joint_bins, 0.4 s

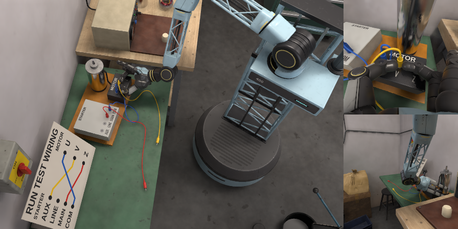R joints 98 77 36 114 -8 -59 49, 414 -671 90, 48 -75 -45, -84 -54 1, 8, tips 0 -18 158, 30 113 167, 0 13 159, -30 112 167. Torso joints 677. Base. Camera 1131 -17 1690, -40 -19 -90, -53 84 6

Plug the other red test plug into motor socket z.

130 123 129 139 130 122 128 39 128 126 128 128 130 126 128 131 129 128 135 122 128 128 128 128
